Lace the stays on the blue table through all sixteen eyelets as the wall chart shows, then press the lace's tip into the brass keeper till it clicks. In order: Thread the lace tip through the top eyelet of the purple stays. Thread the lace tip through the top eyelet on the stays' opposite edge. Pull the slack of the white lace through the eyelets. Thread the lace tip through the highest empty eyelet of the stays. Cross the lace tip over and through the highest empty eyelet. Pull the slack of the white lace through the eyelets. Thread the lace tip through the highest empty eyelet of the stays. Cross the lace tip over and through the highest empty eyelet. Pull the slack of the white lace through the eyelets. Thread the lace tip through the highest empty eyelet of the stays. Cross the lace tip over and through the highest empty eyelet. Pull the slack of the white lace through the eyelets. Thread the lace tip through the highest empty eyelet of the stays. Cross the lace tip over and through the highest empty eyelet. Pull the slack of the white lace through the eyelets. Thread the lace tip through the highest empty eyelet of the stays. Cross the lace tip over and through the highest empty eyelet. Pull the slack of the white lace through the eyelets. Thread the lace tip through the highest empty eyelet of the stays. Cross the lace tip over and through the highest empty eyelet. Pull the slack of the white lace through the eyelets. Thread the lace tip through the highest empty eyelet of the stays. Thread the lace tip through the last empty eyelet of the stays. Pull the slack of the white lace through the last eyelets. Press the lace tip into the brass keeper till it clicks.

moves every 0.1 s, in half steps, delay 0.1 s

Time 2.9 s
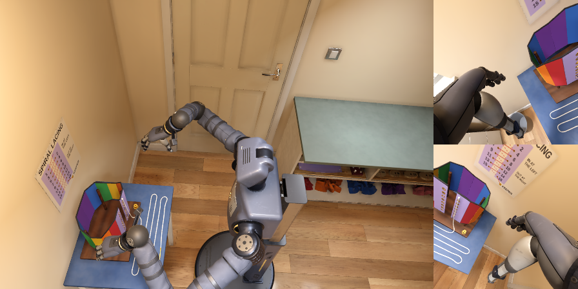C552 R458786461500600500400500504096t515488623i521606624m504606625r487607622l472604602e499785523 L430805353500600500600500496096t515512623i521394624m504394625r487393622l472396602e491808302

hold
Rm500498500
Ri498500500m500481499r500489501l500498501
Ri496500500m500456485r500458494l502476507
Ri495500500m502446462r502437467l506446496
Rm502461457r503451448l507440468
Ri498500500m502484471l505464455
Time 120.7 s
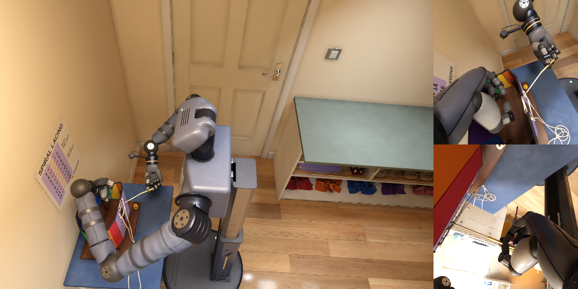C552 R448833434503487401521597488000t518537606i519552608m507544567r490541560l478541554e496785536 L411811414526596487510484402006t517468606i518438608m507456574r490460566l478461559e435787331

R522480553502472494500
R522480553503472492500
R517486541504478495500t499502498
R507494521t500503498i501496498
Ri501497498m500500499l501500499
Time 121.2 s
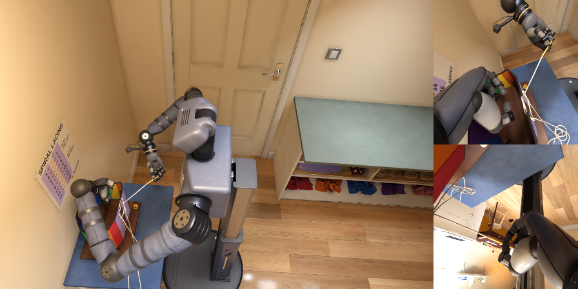C552 R453829447524490404527596496000t518538606i519552608m507544567r490541560l478541554e494778540 L411811414527595487510483402006t517468606i518438608m507456574r490460566l478461559e435787332

Rt500502499i501497499l501500500
Rm499500500
Rm500500501
hold
hold
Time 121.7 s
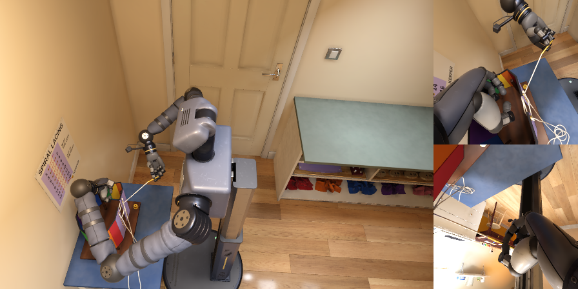C552 R453829447525489404527596496000t518537606i520551608m507544568r490541560l479541554e494778540 L411811414527595487510483402006t517468606i518438608m507456574r490460566l478461559e435787332

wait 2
Lt500503504i500498503m499500503r500500501
Lt500513513i498484514m499496520r500503509l501501503
Lt501526517i498469517m497475542r498490538l501501523
Lt500536512i502463510m498451544r497457553l498480545
Lt498527505i505477502m499445527r497440542l491445541
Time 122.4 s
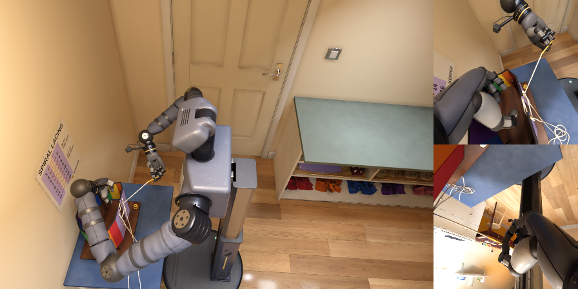C552 R453829447525489404527596496000t518537606i520552608m507544568r490541560l479541554e494778540 L411811414527595487510483402046t518488623i516412625m504443610r489458595l480464576e435787332

Lt497517498i505491498m501468507r499450515l492441518
Li502497499m500483500r500473500l495459496
Lt499503499r500487498l501486495
Ll501493496
hold
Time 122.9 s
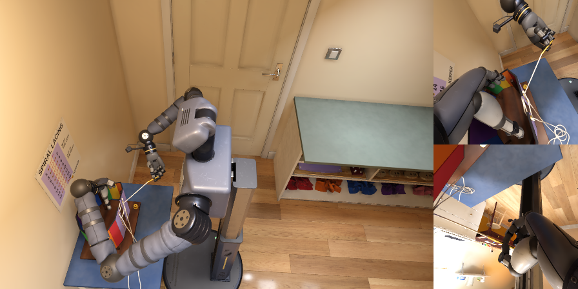C552 R453829447525489404527596496000t518537606i520552608m507544568r490541560l479541554e494778540 L411811414527595487510483402096t515512623i521394624m504394626r487395622l472399604e435787332

R516492515503498502500 L504498501500498500500t500488501i500512501m500507499r500507499l500506503
R550478546513496510500 L509496505504494501500t500483501i500516501m500512499r500512500l500511505
R578466573521494516500 L515496507506488502500t500485501i500513501m500512500r500511500l500511504
R590462583522494517500 L519494508506486502500t500487500i500512500m500513500r500512500l500511502
R590462583522492517500 L519494508506488502500t500486500i500512500m500513500r500511500l500513501
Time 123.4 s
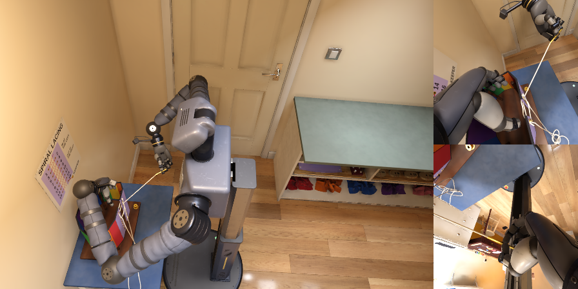C552 R465824458528502404519598507000t518537606i520552608m507544568r490541560l479541554e500763546 L413811415527596491516486402072t515495624i521411626m504407625r487406622l473411609e436789330

R589462581522492517500 L515496507506488502500t500487500i500511500m500512500r500511500l500512500
R587462580521492516500e523318480 L514496505506488502500t500489500i500512500m500512500r500512500l500511500
R586462582521492516500e532336462 L514496505506488502500t500491500i500512500m500512500r500512500l500505500
R586462582517494513500 L518496506509486502500t500493500i500506500m500512500r500512500l500504500
R589460581511496506500i500497498 L518496506508486503500t500498500i500504500m500505500r500506500l500503500
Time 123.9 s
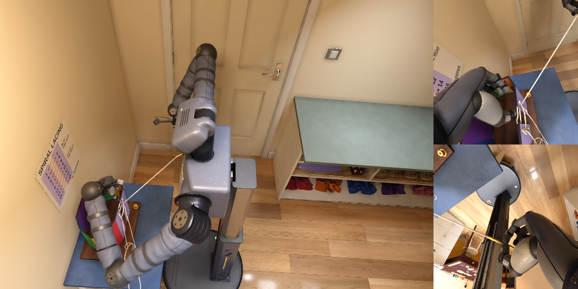C552 R488815480532525409503596527000t518537606i520552608m507544568r490541560l479541554e508716544 L417810417525597499527492404033t515477624i521430626m504427625r487426622l473427609e439791328

R587458580499500494500t500503499 L518496506506488502500i500501500r500505500
R584458578485506483500t500504499i500496497m500500499r500500499l500500499 L517496508506488502500t500496499i500504499m501500500
R581458578476510476500t500504498m500500498r500501499 L515496509506488502500t500498500i500501500m500502500
R581458578469512471500i501495497r500501498 L514498511506488502500t500497500i500502500m500501500
R581456575467512467500m500500498l500500499 L515496509506488502500t500500501i500499500m500501500
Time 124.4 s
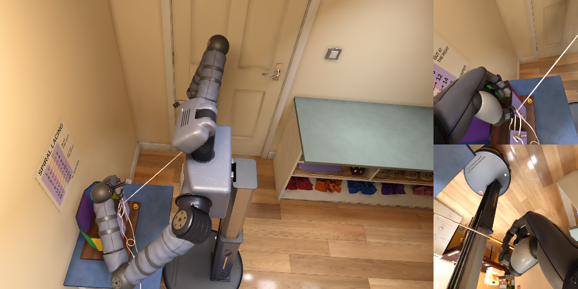C552 R511804500529513405515597518000t518538606i519552608m507544566r490542559l478541554e519698534 L421808420523597508539499408026t515474624i521434625m504432625r487432622l472430609e444795325

R582456574466512466500 L517496508506486502500
R583456572466512466500 L517496508506486502500t500501500
R583456572466512466500 L518496506506488502500
R583456572467512467500 L518496506506488502500
R583456572469510468500 L517496508506488502500
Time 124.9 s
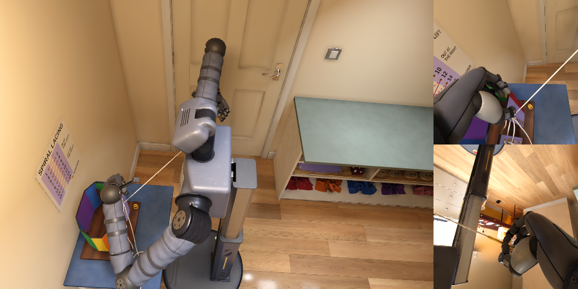C552 R532790519515477404544589486000t518538606i519551608m507544565r490542558l478541553e517705539 L425807422519597516549505413026t515474625i521433625m504432625r487432622l472430609e447798324

R579456568477506477500 L517498508507488501500
R571456562 L517496508506488502500
R563456556506494505500 L517496508506488502500
R555456553521488516500t500503499i501496497 L518496506506488502500
R550456549529484525500t500502500i501497498m500500501 L516496505506488502500
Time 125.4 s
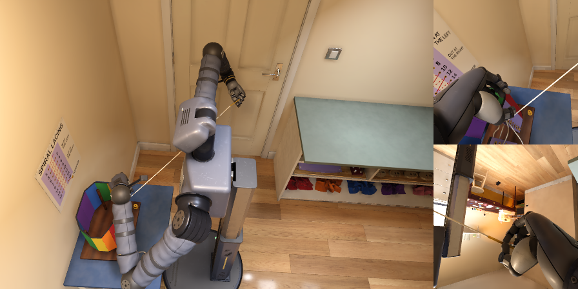C552 R551778537510468406552583477000t518538606i519551608m507544565r490542558l478541553e515713543 L430806425515596524559511420026t515474625i521433625m504432625r487432622l472430609e451802325

R547456547534482529500m500500502r500500501l501500501 L516496505508488503500
R547456547535482530500t500502499r500499502 L518496506508488503500
R549456548535482530500m500500502l501500502 L517498508506488502500
R549456548535484530500 L515500509504488501500
R549456548535484530500 L514506511504490501500
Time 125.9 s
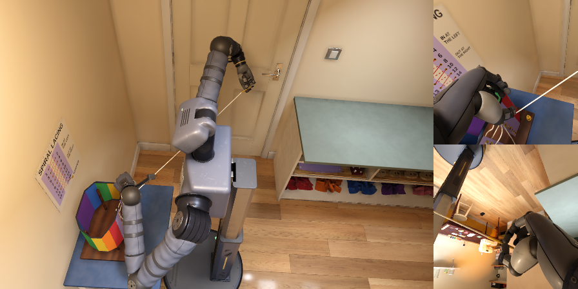C552 R565768550529503404529595512000t518537606i520552608m507544567r490541560l479540554e523699534 L434806427510595531567517428026t515474625i521433625m504432625r487432622l472430609e456806326

R550456546535482530500 L513514510504494501500
R550456544535482530500 L510520510
R550456544535484530500 L509526512502498501500
R550456544535484530500 L507530513
R551456545535482530500e554506473 L509532515
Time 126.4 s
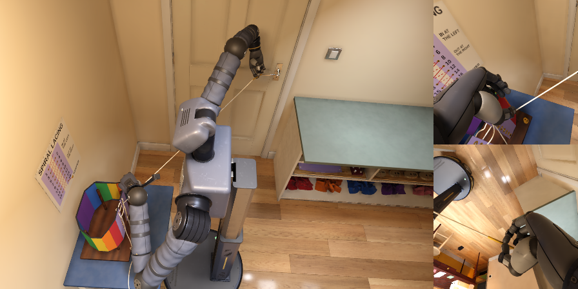C552 R578758562536542417499590545000t518537606i520551608m507544568r490541560l479541555e537692523 L436810430508594534570519431026t515474625i521433625m504432625r487432622l472430609e461810327

R551456545535482530500 L508532516
R551458545535482530500e562536485 L508532516
R551458545535484530500e558554497 L506532515
R544466534527488524500e538554509 L507524511
R525484517513494513500e515532509 L504512505
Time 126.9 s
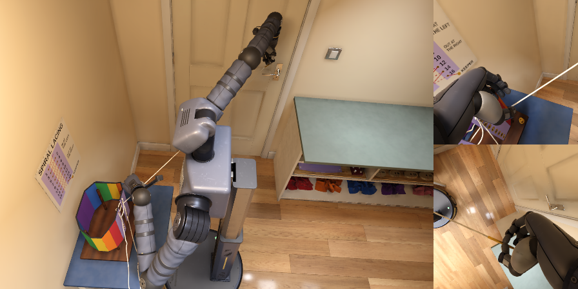C552 R592748575532575442468566568000t518537606i520551608m507544568r490541560l479541555e552699518 L438819434508594534570519431026t515474625i521433625m504432625r487432622l472430609e466813329

Re502512504
hold
R496498499
hold
hold
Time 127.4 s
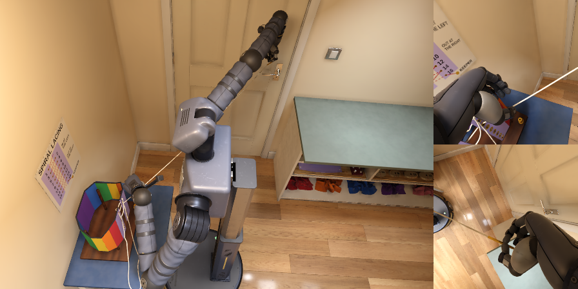C552 R593747577530577444465563569000t518537606i520551608m507544568r490541560l479541555e554704520 L438820434508594534570519431026t515474625i521433625m504432625r487432622l472430609e467813329

hold
hold
hold
hold
hold
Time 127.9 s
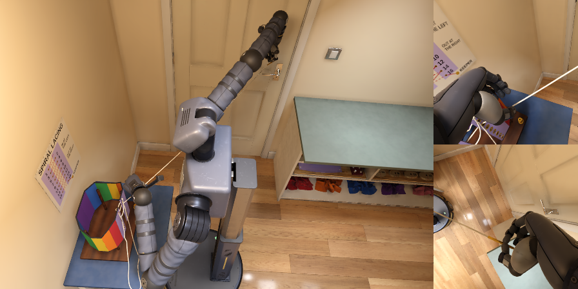C552 R593747577530577444465563569000t518537606i520551608m507544568r490541560l479541555e554704520 L439820434508594534570519431026t515474625i521433625m504432625r487432622l472430609e467813329

hold
hold
hold
R500500500
hold
L500502500
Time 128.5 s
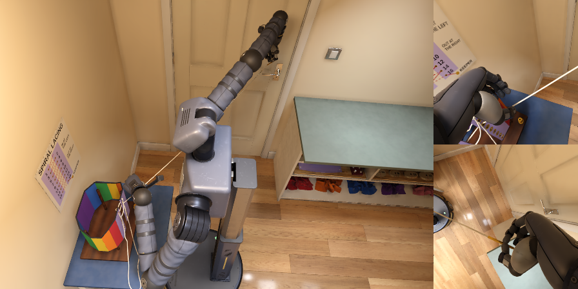C552 R593747577530577444465563569000t518537606i520551608m507544568r490541560l479541555e554704520 L439820434508594534570519431026t515474625i521433625m504432625r487432622l472430609e467813329

L500512503
L501526508
L503532510498500499500
L504534511
L501534511
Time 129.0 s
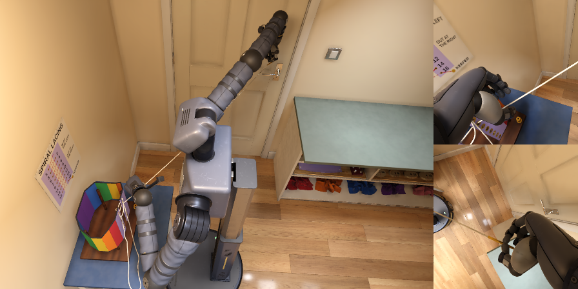C552 R593747577530577444465563569000t518537606i520551608m507544568r490541560l479541555e554704520 L439825436508594533570518431026t515474625i521433625m504432625r487432622l472430609e469814330

L501532511
L502520507
hold
hold
Lt500496500i500502500m500503500r500504500l500503500
Lt500494500i500504500m500504500r500506500l500505500
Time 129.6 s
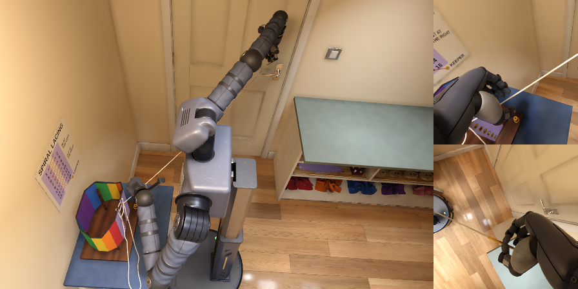C552 R593747577530577444465563569000t518537606i520551608m507544568r490541560l479541555e554704520 L439830438508594533570518431026t515474625i521433625m504432625r487433622l472430609e471816331

Li500504500m500505500r500506500l500505500
Lt500495500i500504500m500505500r500506500l500506500
Lt500495500i500504500m500505500r500506500l500506500
Lt500495500i500504500m500505500r500506500l500506500
Lt500495500i500505500m500505500r500506500l500506500
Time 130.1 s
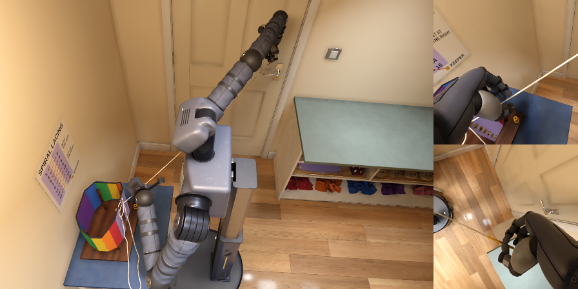C552 R593747577530577444465563569000t518537606i520551608m507544568r490541560l479541555e554704520 L439830438508594533570518431010t515465625i521439625m504440625r487443622l472439609e471816331

Lt500495500i500505500m500505500r500505500l500506500
Lt500495500i500505500m500505500r500506499l500506500
Lt500495500i500505500m500505500r500506499l501506500
Lt500494500i500505500m500505500l501505500
Li500506500m500505500
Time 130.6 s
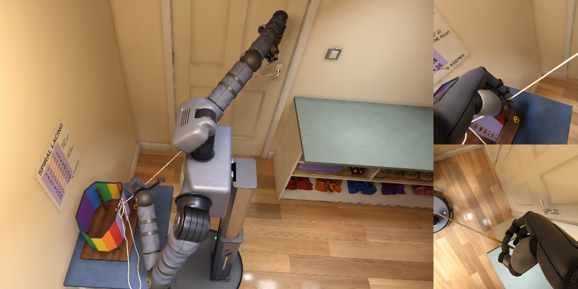C552 R593747577530577444465563569000t518537606i520551608m507544568r490541560l479541555e554704520 L439830438508594533570518431000t515459625i521446626m504448626r487452621l472449610e471816331

Lt500494499i500507498m500505499
Lt500494498i500505498m500502499
Lt501486496i499507497m500504498
Lt502481494i499509497m500505498
Li499509497
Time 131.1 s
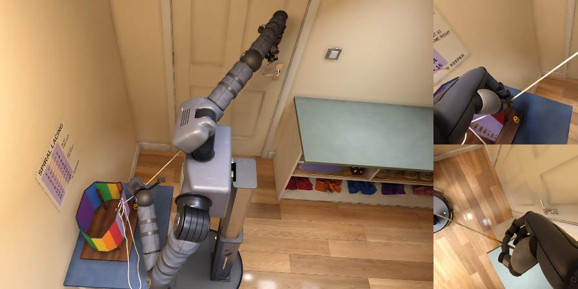C552 R593747577530577444465563569000t518537606i520551608m507544568r490541560l479541555e554704520 L439830438508594533570518431000t515460626i521449626m504451625r487453621l473451610e471816331

hold
Lt501482494
hold
hold
R461536488488496509500 L503460492510502490500
R424574477474494518500 L505420486519504482500
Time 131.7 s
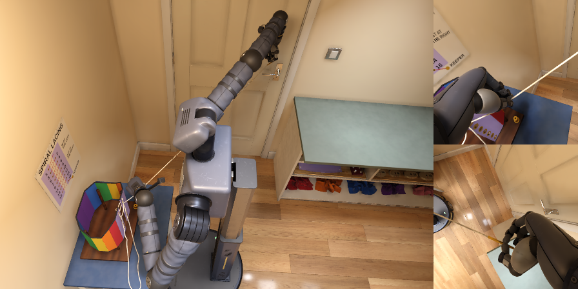C552 R593747576530577444465564569000t518537606i520551608m507544568r490541560l479541555e554704520 L440830438509594534570518431000t515458626i522448626m504453625r487453621l473451610e471816331

R405590469467492523500e500504503 L506400482524504478500
R405590469467494523500e497514513 L507402485526504477500e472480478
R406590470467494523500e498524519 L508402486526504477500
R408590472467494523500t501503499i501496497e500536526 L508402486523504477500
R408592472467494523500m500500499l500500499e502548527 L509400485523504477500
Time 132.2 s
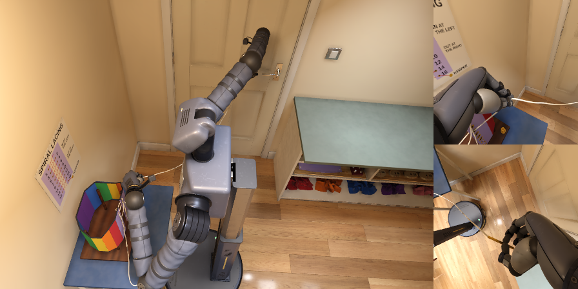C552 R567771568520562424447572545000t518537606i520551608m507544568r490541560l479541555e554705521 L442803434528580553572519433000t515457626i522448626m504452626r487453621l473451610e465811325

R408590469467494523500t501504499r500501499e509564527 L508400483524504478500
R406586468468494521500m500500498r500501498 L507400478524506478500
R404578464472492519500t500503499l500500499 L505396471523508480500
R400562453482492517500i500495497 L501388460522508482500
R397546440491490511500t501504498e515510491 L500384452520510480500
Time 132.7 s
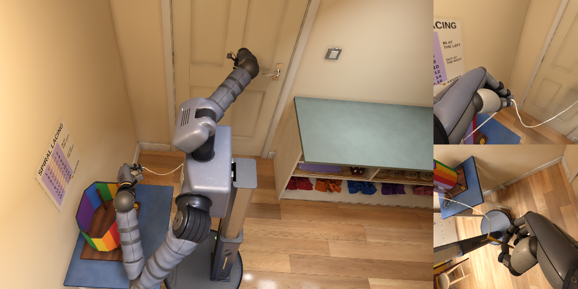C552 R542792558516542411431570521000t518538607i520552608m507544566r490542558l478541553e555720528 L444775429545561566572519433000t514457626i522448626m504452626r487453621l473451610e458806323

R398526429501490508500e522492479 L500382444519510482500i499511496
R396514422508490506500m500500499e517480478 L500380442521510483500
R396510419509490505500r500500499l500501499e508474483 L500378444521512483500i498511496
R394510421509490505500 L499378446521512483500m501504498
R392512424509490505500 L498380448521512483500
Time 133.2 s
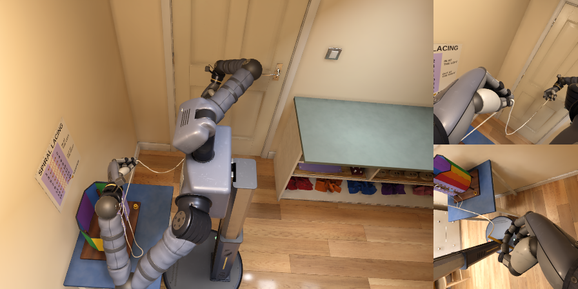C552 R514799539522545414425565514000t518538607i520551608m507544565r490542558l478541553e558718525 L444743414559540570569520430000t514456625i522448626m504452626r487453621l473451610e448796319

R392512424511490506500 L499380449521512483500e461462508
R393510422511490506500 L500380447521512483500e460460512
R394510421509490505500 L503380444521510483500e463456509
R396512419509490505500 L505382438521508483500
R396512419509490505500 L506386434522506484500
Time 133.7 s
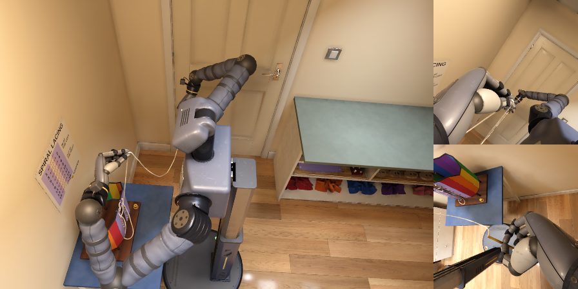C552 R485802519529553420422561511000t518538607i520551608m507544565r490542557l478541552e552716529 L444711400570518569565523428000t514456625i521448626m504452626r487453621l473451610e438785320

R394510421511490506500 L510388429522502484500
R394510421511488506500 L513390424522500484500r501501500
R396510419509488505500 L516392421523500483500
R397510418509490505500 L515394418525498484500
R403504417509488505500 L515394418524498486500
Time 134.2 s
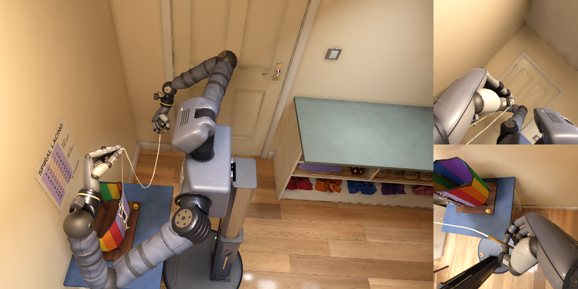C552 R457805498536560429418557507000t518538607i520551608m507544565r490542557l478541552e531722542 L446681381571494570568528433000t514456625i521448626m504452626r487453622l473451610e434772316

R412494414508484506500 L514394420524498486500
R437472408507478508500t501503499i500496497 L517394419522498484500
R462450402504470508500r500500501 L518394421523498483500
R484432397503464510500t500502499i500497498m500500502l501499501 L521392418525498484500
R495422392500462510500r500500502l501499502 L521392418525498484500
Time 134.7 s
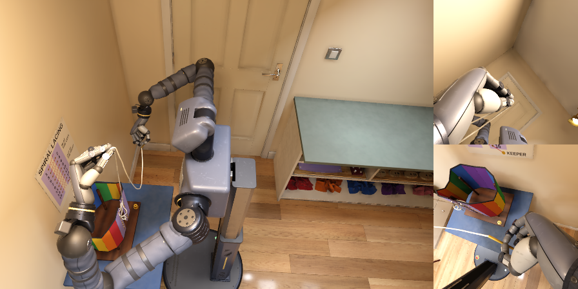C552 R439799474546566441415552492000t518538607i519552608m507544565r490542558l478541552e507739549 L449653360567470568574531440000t514456625i521448626m504452626r488453621l473451610e434758308

R501418392500460510500 L523394419525496484500
R501416392501458508500t501503499i501496497 L524398420524494486500
R501416392499458507500 L531402418527492485500
R500416389499458507500t501504498i501495497r500500499l500500499 L541406415528490484500
R503418388499458507500t500504498m500500499 L549410414529490485500
